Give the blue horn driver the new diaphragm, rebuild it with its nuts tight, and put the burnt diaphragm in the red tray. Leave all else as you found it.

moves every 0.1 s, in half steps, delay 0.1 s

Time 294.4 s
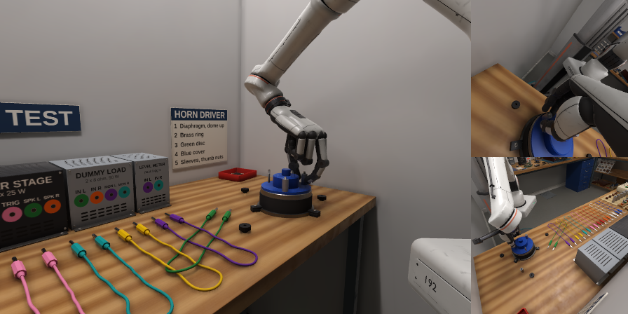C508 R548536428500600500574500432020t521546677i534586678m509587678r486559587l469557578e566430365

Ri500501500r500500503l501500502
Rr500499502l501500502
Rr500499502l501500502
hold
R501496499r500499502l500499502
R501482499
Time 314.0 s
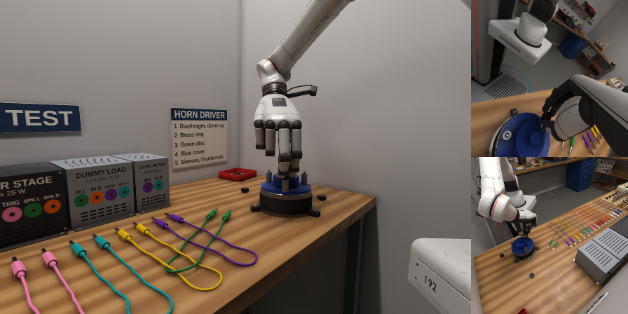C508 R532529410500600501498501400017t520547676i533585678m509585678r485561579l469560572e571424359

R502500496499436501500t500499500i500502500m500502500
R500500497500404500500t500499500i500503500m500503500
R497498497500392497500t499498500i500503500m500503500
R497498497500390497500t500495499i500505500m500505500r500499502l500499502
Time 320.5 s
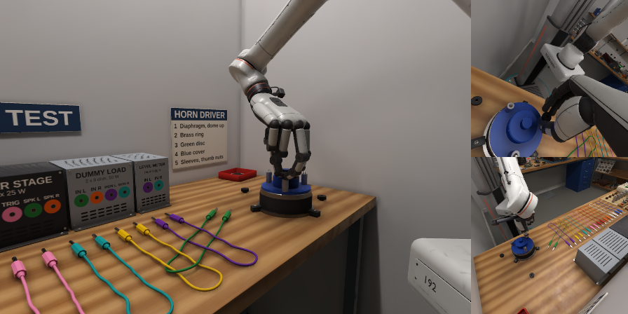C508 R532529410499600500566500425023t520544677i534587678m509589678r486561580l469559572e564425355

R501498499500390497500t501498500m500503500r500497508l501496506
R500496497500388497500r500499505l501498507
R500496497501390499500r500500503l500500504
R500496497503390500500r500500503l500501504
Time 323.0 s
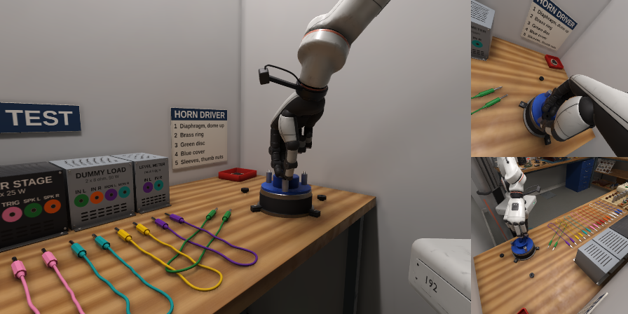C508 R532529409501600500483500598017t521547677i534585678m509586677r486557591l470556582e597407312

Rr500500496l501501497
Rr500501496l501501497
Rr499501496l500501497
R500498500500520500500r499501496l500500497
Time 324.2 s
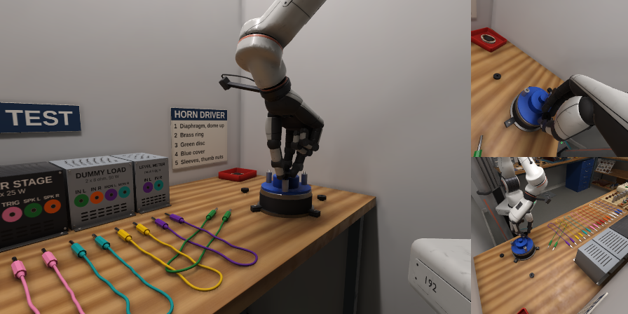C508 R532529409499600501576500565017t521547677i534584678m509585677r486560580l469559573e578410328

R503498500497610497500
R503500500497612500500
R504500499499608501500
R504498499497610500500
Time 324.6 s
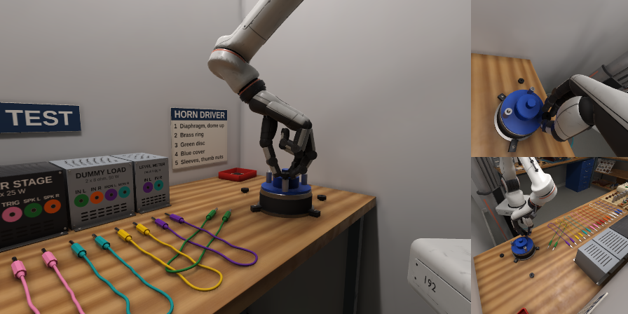C508 R532529409500600501599500486016t521547676i534584678m509585677r485561579l468559572e564419344

R504498499497610500500
R503500497499610501500
R504498496500612503500
R504498496498612504500
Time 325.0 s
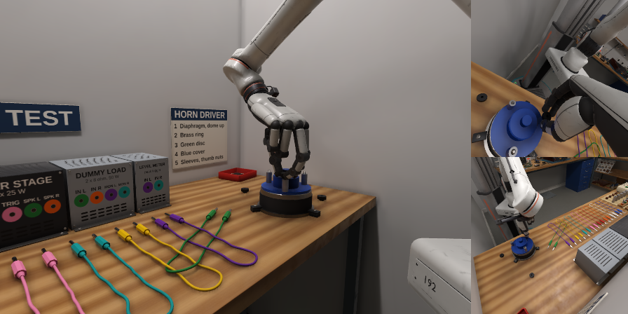C508 R532529410501600501556500417016t521547676i534584678m509585677r485561579l468559572e564426357

R503498497498592504500
R502496496498546504500
R502498496
hold
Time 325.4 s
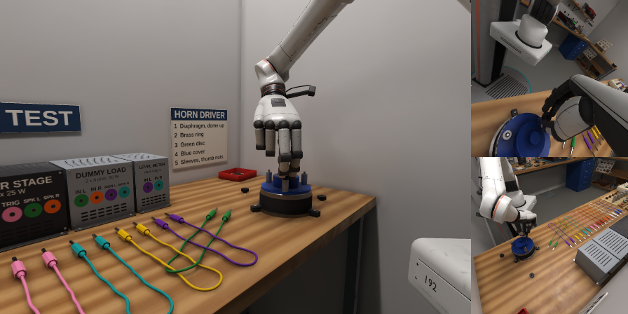C508 R532529410501600500499500400016t520547676i534584678m508585677r485561579l468559572e571424360

hold
Rt502508498i499497499m500497499
R500498497501492501500t500501500i500499500m500499500
R500498497501454501500t500499500i500501500m500501500
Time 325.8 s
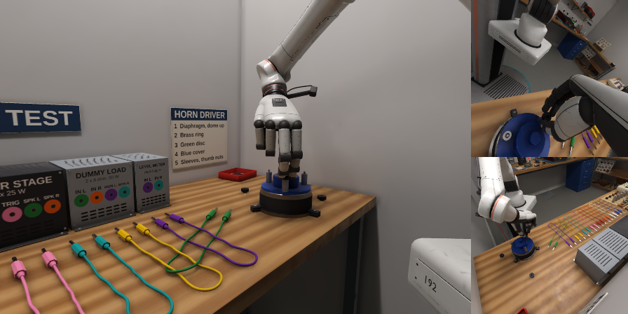C508 R532529410500600500498500400017t520547676i534584678m508585677r485561579l468559572e571424359

R500500497500412500500t500499500i500502500m500502500
R500500497499392499500t500499500i500502500m500503500
R499500499499388499500t499498500i500503500m500503500
R499498499501388499500t500495499i500506500m500505500r500499502l500499502
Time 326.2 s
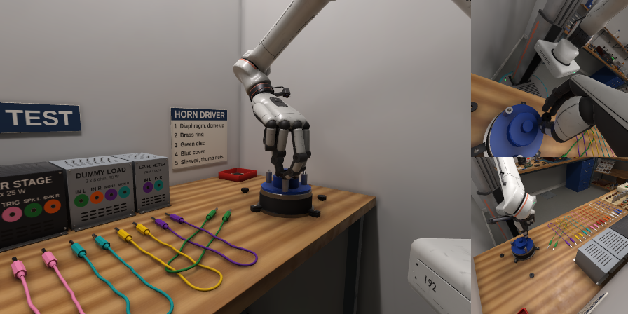C508 R532529410499600500559500419022t521544677i534587678m508588677r485561579l468559572e565425357

R500498497501388499500r500497509l501497508
R500498497500388497500t501497500i500504500r500499507l501498505
R500498497500390497500r500499504l502497505
R500498497501390499500r501497505l502498504
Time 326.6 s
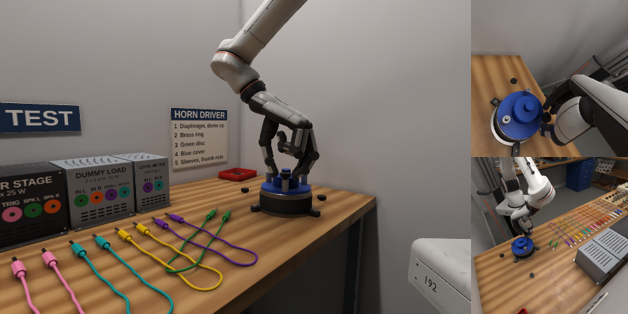C508 R532530409499600499599501489032t521539676i534592678m509592677r485559586l469556578e564420346

R500496497501388499500m500501500r501497505
R501496499500390500500r500499504
R500498497500388500500r500501502l500501502
R502498496501396501500r500501502
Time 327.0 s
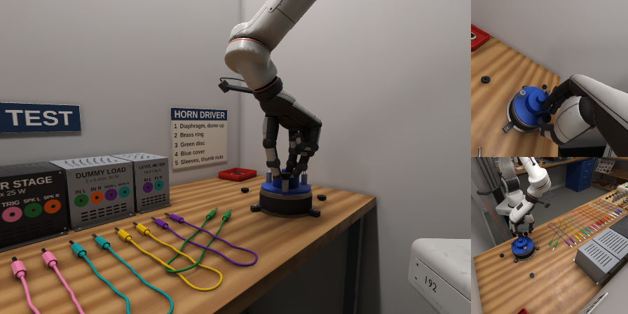C508 R532529410500600499575501566033t521539677i534593678m509593677r486556592l470554582e575411330

R502498496501398501500r500501502l500501502
R502498496501408501500
R502498496501422501500
R502500496500430503500
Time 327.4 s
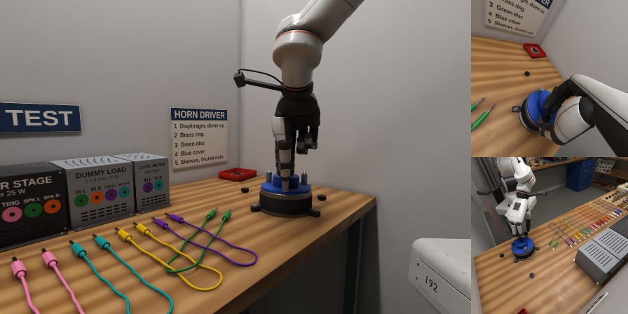C508 R532530409501600499511501599033t521539677i534593678m509593677r486557594l470555585e591407317

R501498499501452504500m500500501
R501498501503480503500m501501501
hold
hold
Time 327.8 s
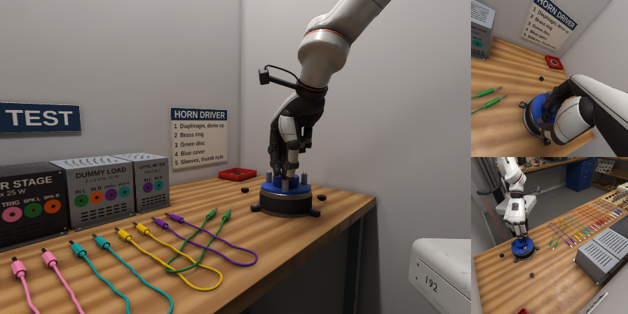C508 R532529409501600500482500598033t521539677i534593678m509593678r486557594l470556585e597407312

Rt500501500m500499500
Rt500507500i500494500m500495500
Rt500510500i500490500
Rt500505500i500495500m500495500
Rt500499500i500496500m500495500
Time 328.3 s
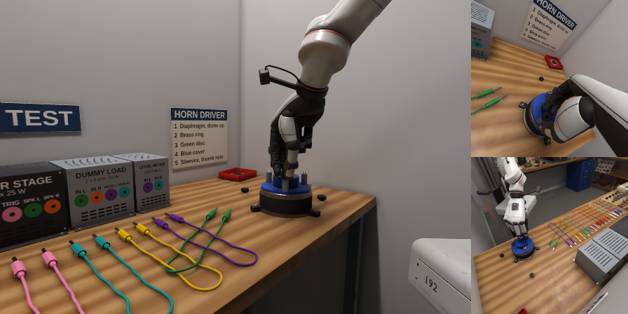C508 R532529409500600500483500598022t521545677i534587678m509589678r486557594l470556585e597407312

Rt500502499i499499500m500499500
Rt501508498i499496499m499498499r500500498l500500498
Rt501513497i499495498m499497498r500500496l501500496
Rt501511497r500500496l501501496
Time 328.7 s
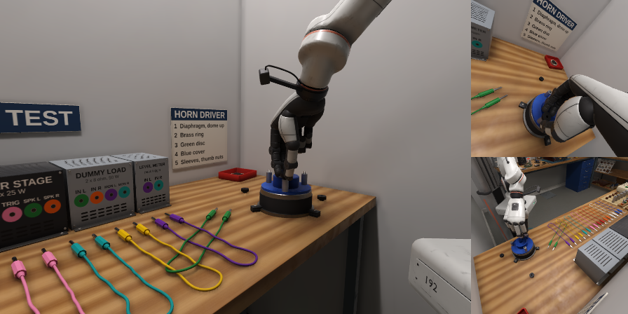C508 R532529409500600500483500598018t521546676i534585678m509586678r486557593l470556584e597407312

Rt501511497i499495498r500500496l501501496
Rt501511497i499494499m500497499r499500496l501501496
Rt501512496i499493498m500496498r499500496
Rt501514496m500495498r500501496l500501497
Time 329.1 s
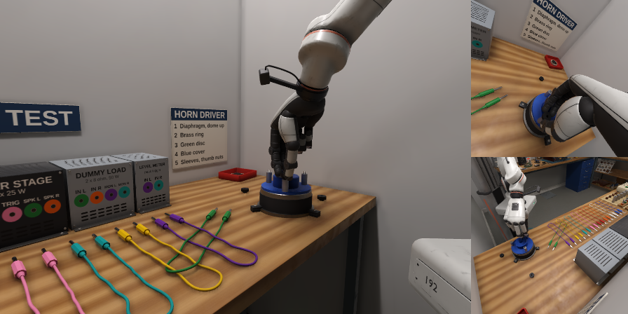C508 R532530409500600500483500598017t522547676i534585678m509585677r486557587l470557578e597407312

R500498500500522500500r500501496l500501497
R500498500500550500500r500501496l500501497
R500498500500568500500t501514496i498493498r500501497l500501497
R501498501499580499500r499501497
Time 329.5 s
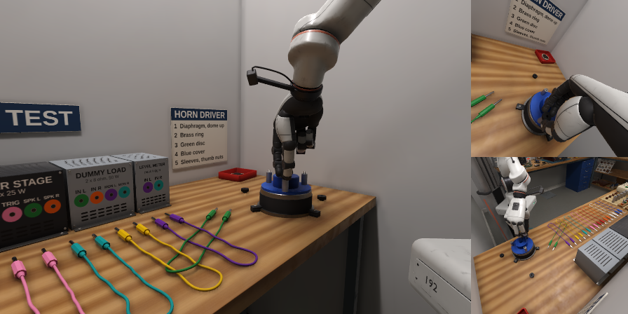C508 R532529409500600500500500600017t521547676i534584678m509585677r486558583l470558575e595407314

R501498501500592497500
R501500501500598497500r499502499l500501499
R501500501499604499500
R501498501499608499500
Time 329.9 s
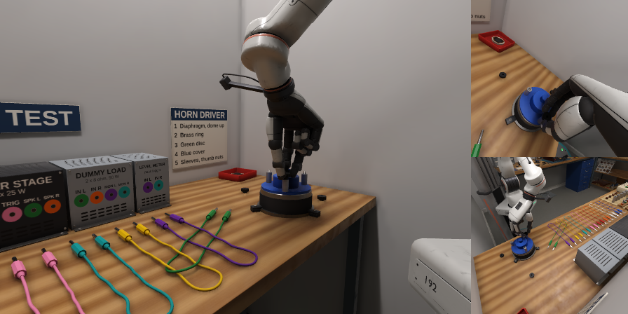C508 R532529409499600501570500572017t520547676i533584678m509585677r485560580l469559572e582409324

R503500500497610497500
R503500500497612497500
R504500499497608500500
R504500499499610501500
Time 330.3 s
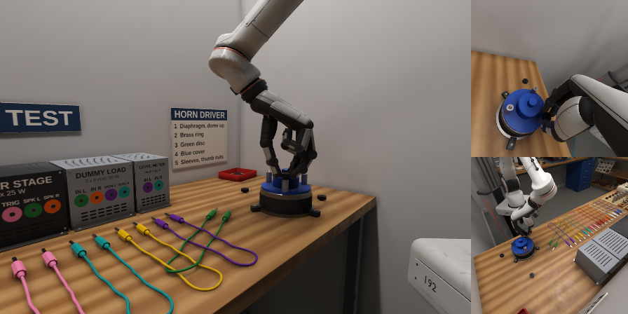C508 R532529409500600501600500506017t520547676i533584678m509585677r485560580l469560572e566417340

R503500497499612501500
R503500497497610500500
R503500497497610503500
R503500497498610504500t503515496r500501499
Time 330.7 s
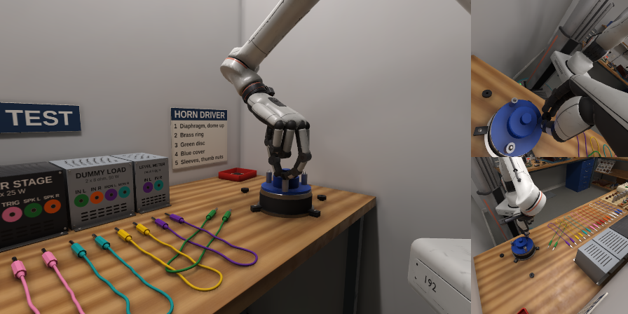C508 R532530410501600501564500423017t520547676i533584678m509585677r485560580l469560572e563425354

R503498497500608503500
R502498496500590503500
R502498496498544504500
R502498496498512504500
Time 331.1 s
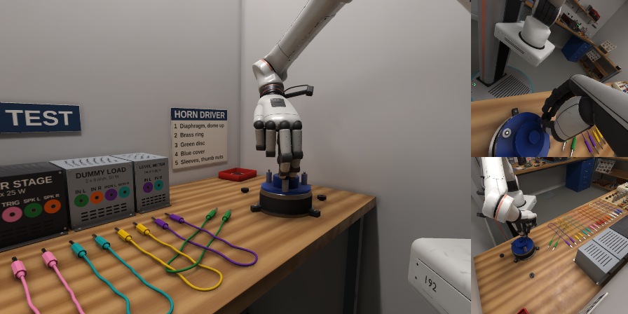C508 R532529410501600500499500400017t520547676i533584678m509585677r486561579l469560572e570425359

hold
hold
Rt502508498i499496499m500498499
R500500497499492501500t500501500i500499500m500499500
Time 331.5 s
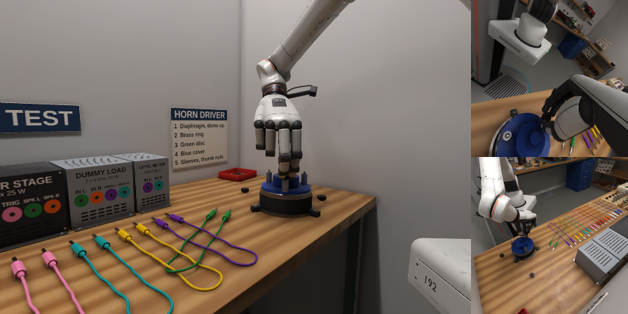C508 R532529410500600500498500400017t520547676i533584678m509585677r486561579l469560572e571424359

R500500497499454501500t500499500i500501500m500501500
R500500497501412501500t500499500i500502500m500502500
R500500497500392500500t500499500i500502500m500503500
R500498497501390499500t499498500i500503500m500503500
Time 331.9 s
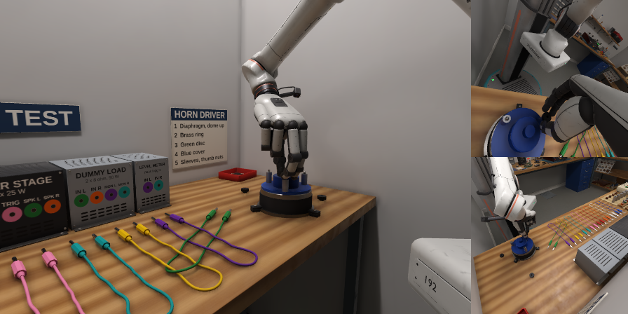C508 R532530409499600500540501408021t521544677i533586678m509587677r486561579l469560572e567425359

R499498499501388499500t500495499i500507499m500505500r500499502l500499502
R500498497500388497500i500506500r500497509l501497507
R500498497500388497500t501497500r500499507l501498505
R499498499501390499500r500499504l501498507
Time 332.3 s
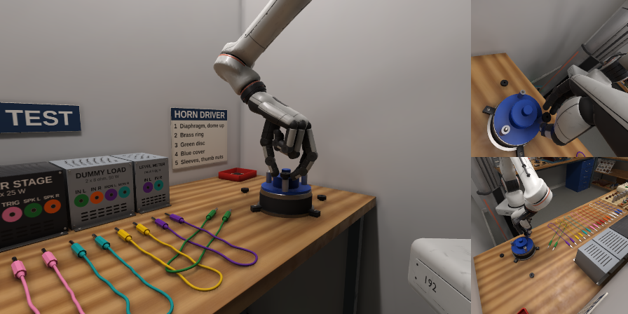C508 R532530409499600499595501469032t520539676i533593678m509592677r486558585l469557577e563422349

R500498497501388499500t501501501m500501501r500500503l501499506
R501496499501392499500
R501496499501390499500r500500503
R500498497500388500500r500500503l501500502
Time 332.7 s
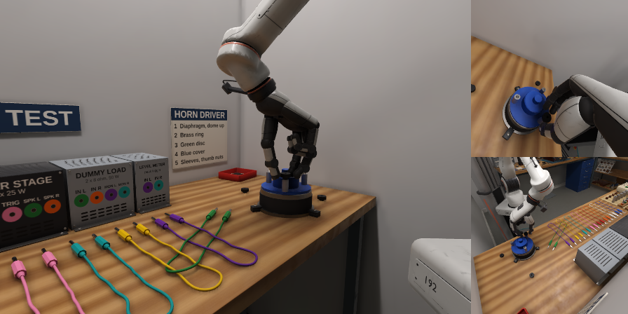C508 R532530410500600499592500540032t521540677i534593678m509593678r486558589l469556583e571413334

R500498494501394501500r500500503
R502498496501398501500
R502498496501408501500r500499502
R502498496501422501500
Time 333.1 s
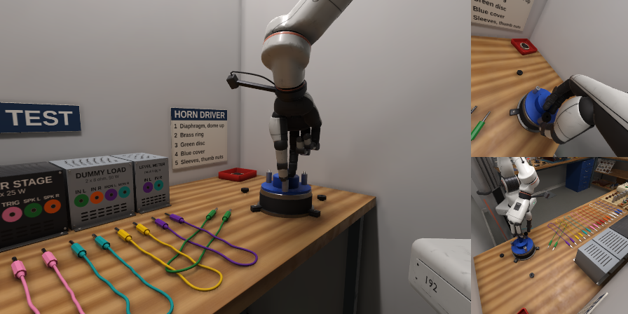C508 R532530409501600499526501597032t521540677i534593678m509593678r486558593l470556585e588408320

R502498496500430503500
R501498499500450503500
R501498501503480503500
Rm500502500
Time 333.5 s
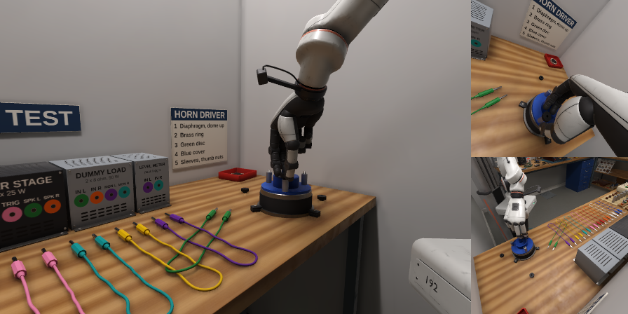C508 R532530409501600500483501598031t521540677i534593678m509592678r486557594l470556585e596407312

hold
Rt500502500i500498500m500499500
Rt500506500i500494500m500493500
Rt500506500m500490500
